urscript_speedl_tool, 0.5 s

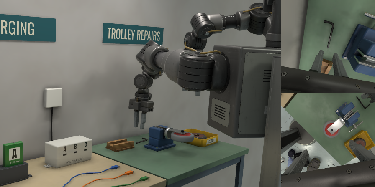R 224 217 1611, -1 100 1, -34 -1 94, 110. L 17 416 1769, -4 100 -4, 79 1 -61, 26. Base. Camera 1352, 1 15 99, 100 -6 0

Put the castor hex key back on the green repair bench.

speedl(in_tool([-0.002, -0.002, -0.006, 0.00, 0.00, 0.00]), a=5) # right
rq_move(0) # right
speedl(in_tool([-0.010, 0.000, -0.184, 0.00, 0.00, 0.00]), a=5) # left
rq_move(61) # left
set_base([0.000, 0.000, 0.000])
